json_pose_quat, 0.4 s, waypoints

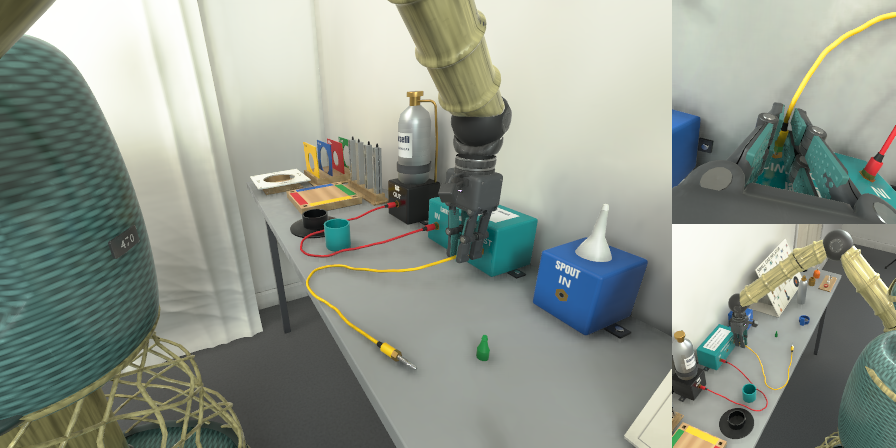R 741 124 58, -3 -1 -100, -41 91 0, 12. Camera 541 -441 365, -6 92 -39, 100 3 -7
{"arm": {"position": [0.741, 0.124, 0.058], "rotation": [0.018, 0.207, -0.978, 0.003], "gripper": 0.012}}

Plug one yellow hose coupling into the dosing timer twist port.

{"arm": {"position": [0.746, 0.126, 0.058], "rotation": [0.010, 0.208, -0.978, 0.000], "gripper": 0.000}}
